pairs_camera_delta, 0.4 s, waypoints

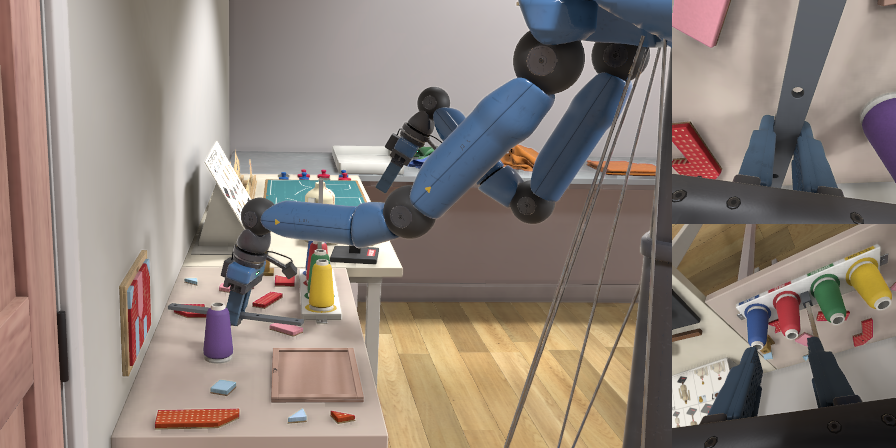R 116 -95 2022, -49 82 29, -18 22 -96, 45. L -210 190 1759, -26 92 29, -28 22 -94, 21. Base. Camera 646, 2 -97 -23

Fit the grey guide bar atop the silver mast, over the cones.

R: position x=+1 y=+0 z=+0 | L: position x=+48 y=-120 z=+72 rotation rx=-0.7 ry=+23.6 rz=+5.8 grip=-21 | base forward=+0 left=+0 turn_left=+0.0
